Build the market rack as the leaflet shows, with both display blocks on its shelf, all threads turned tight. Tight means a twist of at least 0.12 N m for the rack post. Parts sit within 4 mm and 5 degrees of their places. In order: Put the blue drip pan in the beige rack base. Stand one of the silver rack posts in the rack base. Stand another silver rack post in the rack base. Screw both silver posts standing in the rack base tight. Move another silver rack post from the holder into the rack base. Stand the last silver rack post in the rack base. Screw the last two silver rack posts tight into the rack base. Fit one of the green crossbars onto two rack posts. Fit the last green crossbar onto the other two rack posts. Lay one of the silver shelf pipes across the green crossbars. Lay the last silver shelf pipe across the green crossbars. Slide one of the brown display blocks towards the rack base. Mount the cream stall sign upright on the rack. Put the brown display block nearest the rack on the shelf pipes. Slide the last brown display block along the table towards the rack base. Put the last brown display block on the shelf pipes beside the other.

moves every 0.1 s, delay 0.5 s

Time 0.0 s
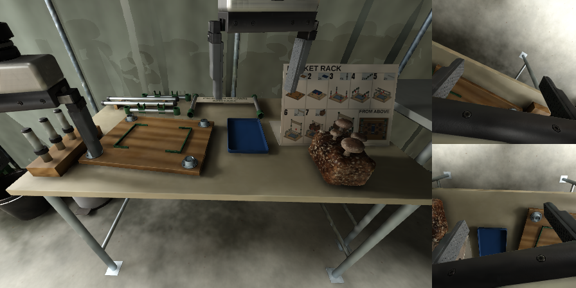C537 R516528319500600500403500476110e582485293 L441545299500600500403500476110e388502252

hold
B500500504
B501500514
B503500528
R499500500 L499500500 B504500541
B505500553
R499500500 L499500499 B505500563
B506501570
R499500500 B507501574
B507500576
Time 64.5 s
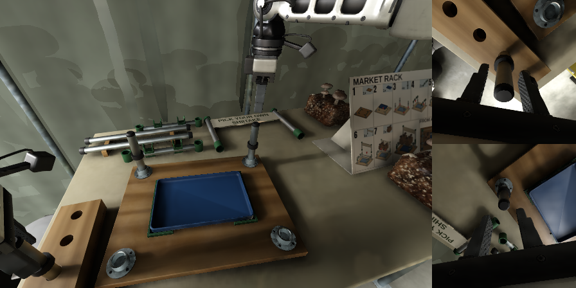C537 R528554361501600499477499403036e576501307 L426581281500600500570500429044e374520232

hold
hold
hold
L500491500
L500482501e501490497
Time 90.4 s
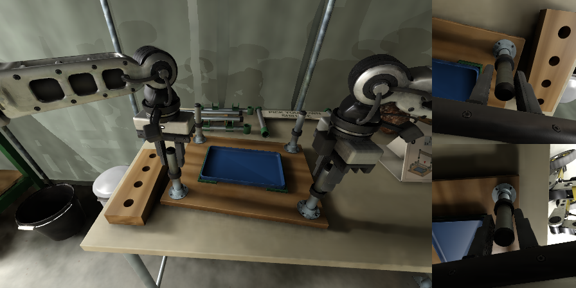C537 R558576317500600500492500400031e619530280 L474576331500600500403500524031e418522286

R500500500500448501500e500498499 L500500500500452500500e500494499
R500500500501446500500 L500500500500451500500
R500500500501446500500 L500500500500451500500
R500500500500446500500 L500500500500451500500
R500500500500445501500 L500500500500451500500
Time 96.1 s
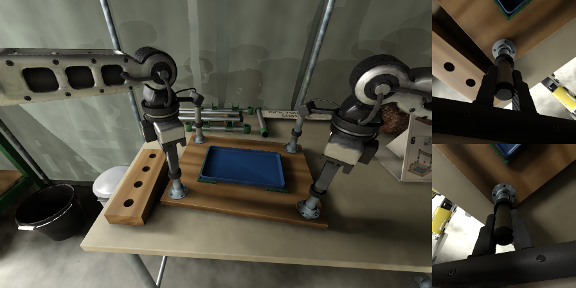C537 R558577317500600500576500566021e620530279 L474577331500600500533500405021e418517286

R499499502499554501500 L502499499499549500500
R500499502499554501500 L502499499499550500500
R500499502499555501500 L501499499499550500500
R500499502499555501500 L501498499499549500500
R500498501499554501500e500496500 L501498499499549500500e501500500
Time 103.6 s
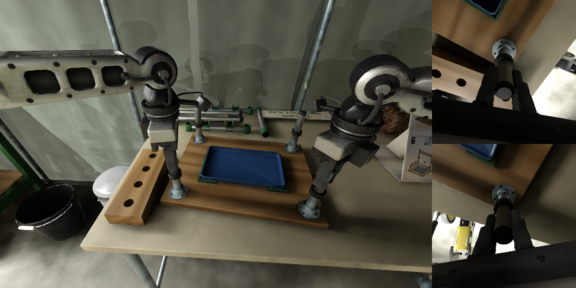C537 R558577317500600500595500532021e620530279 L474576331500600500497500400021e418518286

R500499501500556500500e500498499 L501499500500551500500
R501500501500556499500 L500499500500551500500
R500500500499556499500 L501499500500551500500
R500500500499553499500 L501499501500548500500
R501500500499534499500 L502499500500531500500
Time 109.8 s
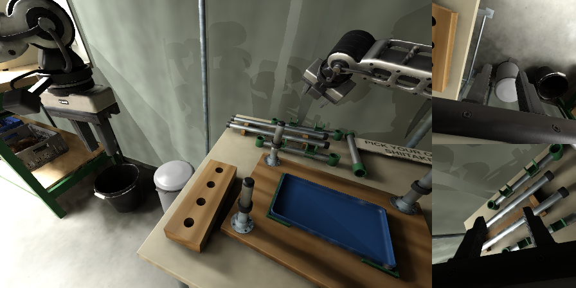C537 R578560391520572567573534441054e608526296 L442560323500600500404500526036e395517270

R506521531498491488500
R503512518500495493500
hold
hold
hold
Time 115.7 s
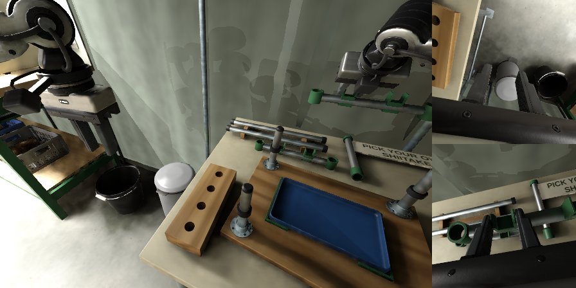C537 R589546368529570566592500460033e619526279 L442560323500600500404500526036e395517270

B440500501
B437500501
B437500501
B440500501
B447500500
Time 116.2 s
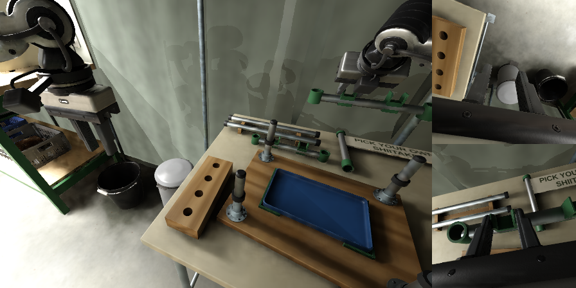C537 R589546368529570565592500460033e620525276 L442560323500600499404500526036e396517267

B456500500
B467500501
B480500501
B494500502
B505500510
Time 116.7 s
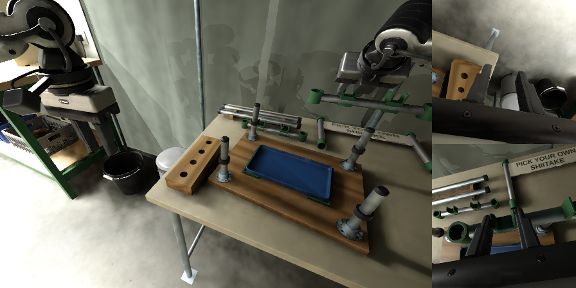C537 R589546368529570566592500460033e620526277 L442560323500600500404500526036e395517268

B513500525
L499500500 B518501541
R498499501 L498500499 B523501554
B527501564
R498500501500499500500 B530502570
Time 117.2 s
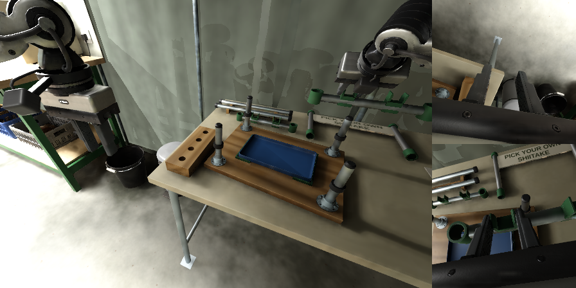C537 R589546368529570566592500460033e619526281 L442560323500600500404500526036e394517270

B531502572
B530502570
B527502565
B523502555
B518501543
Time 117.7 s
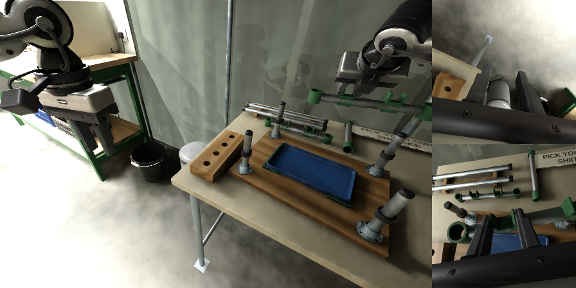C537 R589546368529570566592500460033e617525284 L442560323500600500404500526036e393517268

R501499499 B512500528
R502499498 L501500500 B505500513
R503499498 L502500500 B501500499
B501500491
B502500484
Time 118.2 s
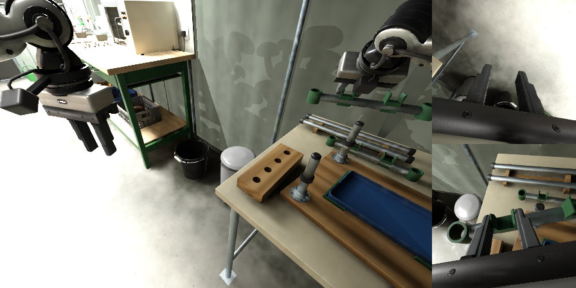C537 R588546368528570566592500461033e618525282 L442560323500600500404500526036e394517269

B503500478
R500499499500501499500 L500499500 B505500472
R501499499 B506500466
B506500460
B507500454
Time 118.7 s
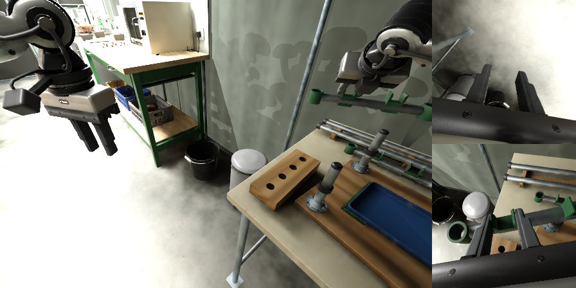C537 R589546368528570566592500461033e620526278 L442560323500600500404500526036e395517271

R501499499 B508499448
B509499443
L501500500 B509499439
L501500500 B510500434
B511500430
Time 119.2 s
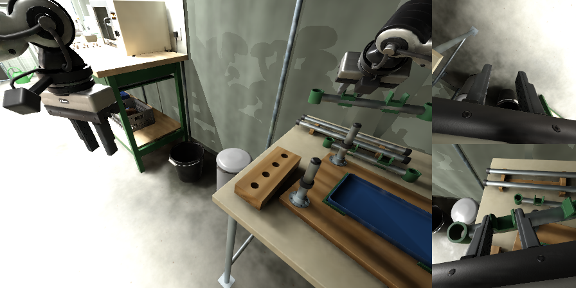C537 R589546368529570566592500460033e620526277 L442560323500600500404500526036e396517273

B511499426
R501500499 B512499423
B512499420
B513499418
L500500500 B513499416
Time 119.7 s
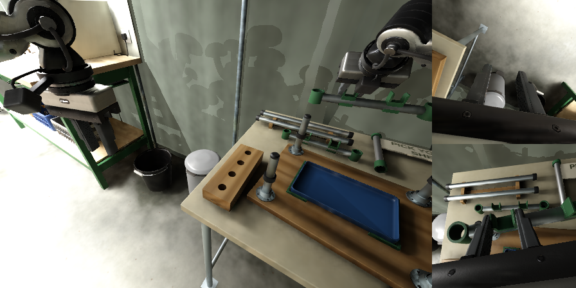C537 R589546368529570566592500460033e621526276 L442560323500600500404500526036e396517274

B513499414
B513499414
B513499414
B513499414
B513499415
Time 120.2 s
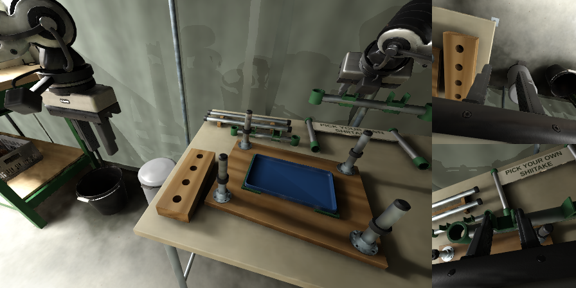C537 R590546367529570566592500460033e621526276 L442560323500600500404500526036e397517274

B512499416
B512499418
B512499420
B512499423
B511499426
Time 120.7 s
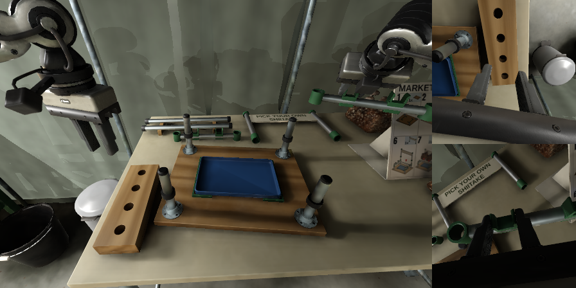C537 R590546367529570566592500460033e621526276 L442560323500600499404500526036e397517274

B511499429
B510500433
R499499500 B510500438
R499499500 B509500444
B508499449
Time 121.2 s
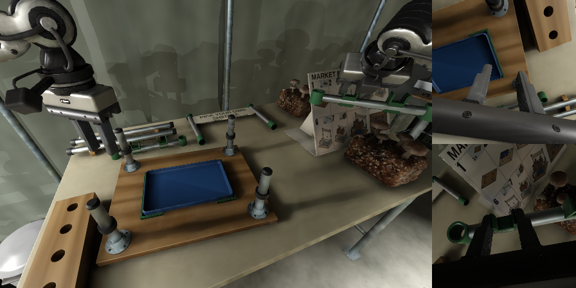C537 R590546367529570566592500460033e621526276 L442560323500600499404500526036e397517274

L499500500 B507499454
R500499500 B506500459
R499499500 B505500465
L499500499 B504500472
R499499500 B503500478
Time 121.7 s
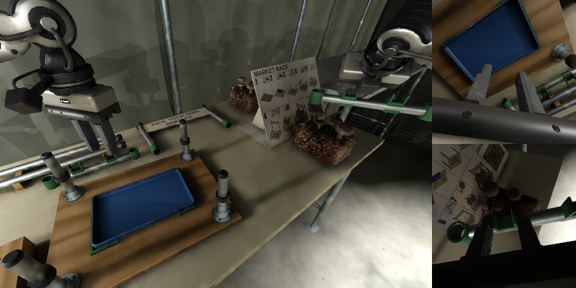C537 R589546368529570566592500460033e621526277 L442560323500600499404500526036e396517273

B502500484
R498499500 B501500491
hold
hold
R500499500
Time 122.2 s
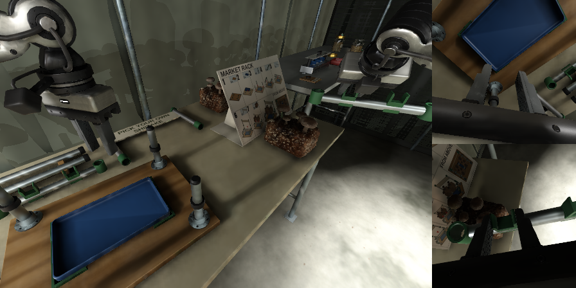C537 R589546368529570566592500460033e620526278 L442560323500600500404500526036e395517271

hold
hold
hold
L491502501499491500512
L482505502498481500500
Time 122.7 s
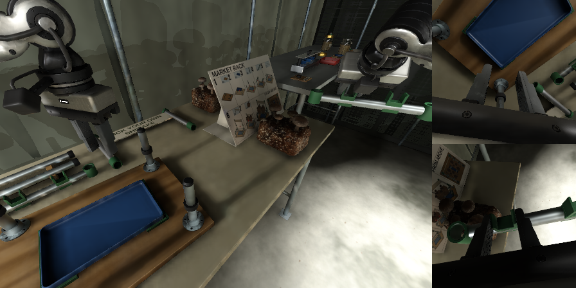C537 R589546368529570566592500460033e619526279 L442560323500600500404500526036e395517270

L474508503497473500500
L469509504496469500500
L467510504496467500500
L467510504496466499500
L467510504497466499500
L467510504497466498500
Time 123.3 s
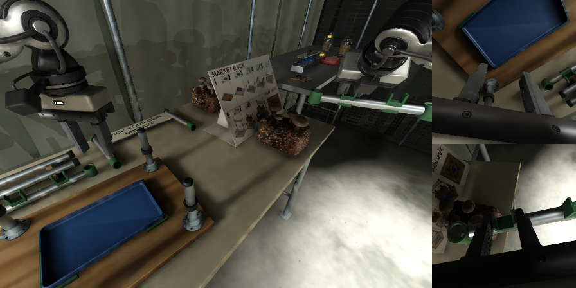C537 R589546368529570566592500460033e619526279 L436562324500600497400500503048e393518268

L468510505497465498500e493503492
L468510506497465497500
L468510506498466497500
L468511505498466497500
L468511506498466497500
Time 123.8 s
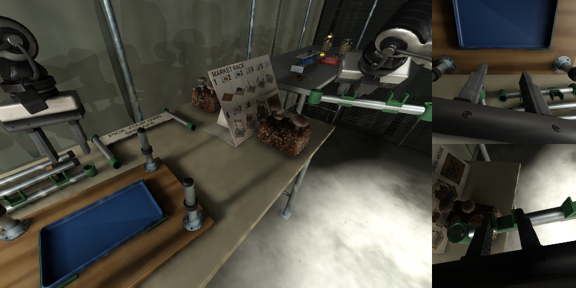C537 R589546368529570566592500460033e619526279 L418567326506599492418500443048e388522264

L468511506499466496500
L469512507500466496500
L469513507500466497500
L469514507500466497500
L470515507501466496500
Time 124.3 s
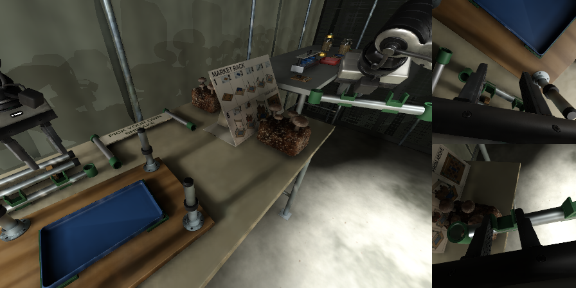C537 R589546368529570566592500460033e619526279 L401573329517598494469500405048e385525261

L471518506502466496500
L474520506502467497500
L480520505502472498500
L487518504502478499500e496503492
L494511502501487499500
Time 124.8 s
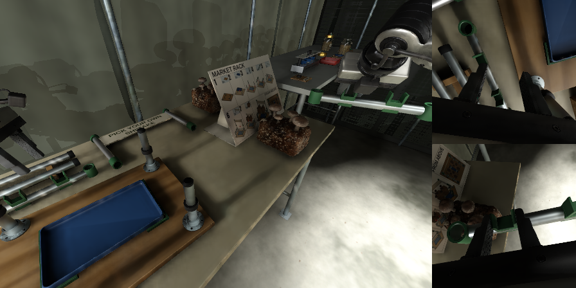C537 R589546368529570566592500460033e619526279 L384580333524597507531500405048e382530257

hold
hold
L500500500
hold
L500502500
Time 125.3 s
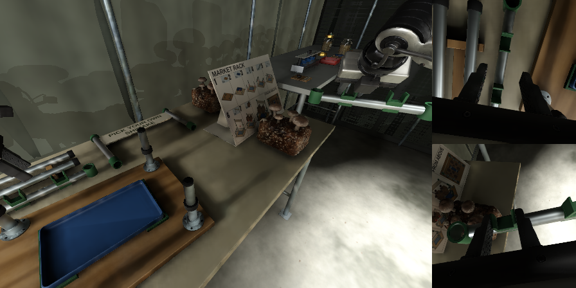C537 R589545368529570566592499460033e619525279 L375589335521596521570500429048e380532253

L500510500
L500520500
L500529500
L499533500
L499531500
L499527500
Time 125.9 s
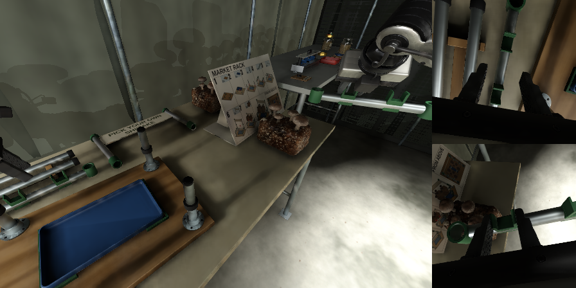C537 R589545368529570566592500460033e619525280 L375590335521595521570500429048e380533254

L500521500
L500514500500500501500
L500507500
hold
hold
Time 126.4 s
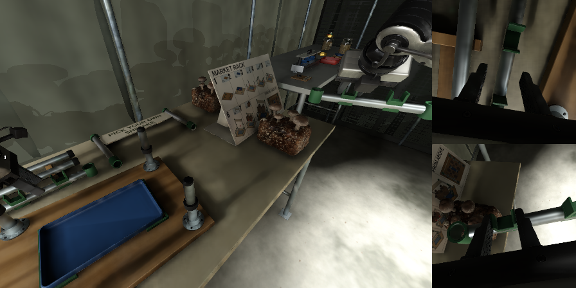C537 R589545368529570566592500460033e619525279 L375606335521595521570500429048e381540255

L500500500500500500460
L500500500500500500460
L500500500500500500473
hold
hold
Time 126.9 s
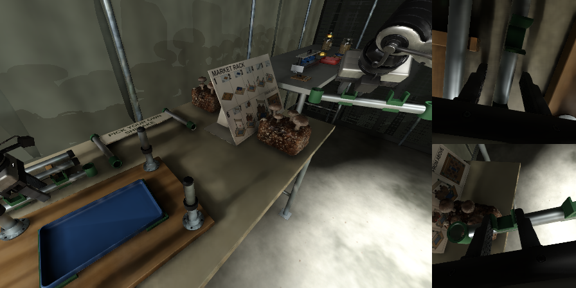C537 R589545368529570566592500460033e619525279 L375610335521596521570500429048e382541256

hold
R487499497500492500500 L500491500
R474500493500484500500 L500481500500502500500
R463500490500478499500 L500468499500507500500
R457500489500473499500 L501460498499512501500
R453499488500471500500 L502454496498518502500
R452499486500471500500e502497496 L503451494498524503500
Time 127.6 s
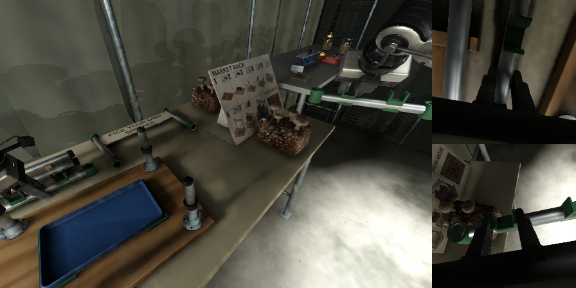C537 R587545368526570567593500464033e619526279 L375609335521596520570500429021e381541255

R452500486500471500500 L504451491498527503500
R452500485500471500500 L506452488498527503500
R453501485500471500500 L510455482499527502500
R453500484500471500500 L513458477500527501500
R453499483500471500500 L516466469500527501500
